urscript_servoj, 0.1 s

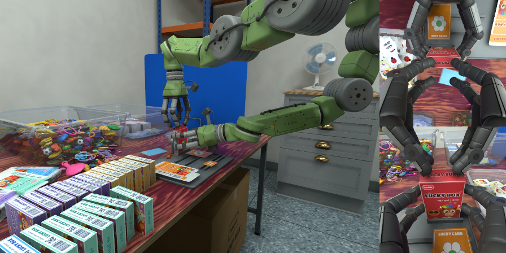R joints -35 -25 31 70 87 40 -8, 546 -46 58, 97 -1 -26, -1 -100 0, 59, tips 18 -37 146, 18 38 146, -18 38 146, -18 -37 146. L joints -26 30 35 33 46 -126 -19, 568 -47 116, -6 0 -100, 0 100 0, 25, tips 18 20 146, 18 -20 147, -18 -20 146, -18 20 146. Torso joints 660. Base. Camera 98 622 269, 52 -83 -20, -85 -53 1
servoj([-0.6083, -0.4373, 0.5442, 1.2298, 1.5145, 0.7000, -0.1467]) # right
rq_move(136) # right
set_thumb([0.018, -0.037, 0.146]) # right
set_index([0.018, 0.038, 0.146]) # right
set_middle([-0.018, 0.038, 0.146]) # right
set_ring([-0.018, -0.037, 0.146]) # right
servoj([-0.4540, 0.5192, 0.6117, 0.5805, 0.8014, -2.2017, -0.3381]) # left
rq_move(205) # left
set_thumb([0.018, 0.020, 0.146]) # left
set_index([0.018, -0.020, 0.147]) # left
set_middle([-0.018, -0.020, 0.146]) # left
set_ring([-0.018, 0.020, 0.146]) # left
set_torso([0.660])
set_base([0.000, 0.000, 0.0000])

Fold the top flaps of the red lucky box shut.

rq_move(166) # right
set_thumb([0.018, -0.035, 0.146]) # right
set_index([0.018, 0.034, 0.146]) # right
set_middle([-0.018, 0.034, 0.146]) # right
set_ring([-0.018, -0.034, 0.146]) # right
servoj([-0.4476, 0.5398, 0.5968, 0.5662, 0.8056, -2.1966, -0.3467]) # left
set_index([0.018, -0.021, 0.146]) # left
set_ring([-0.018, 0.021, 0.146]) # left
set_base([0.000, 0.000, 0.0001])
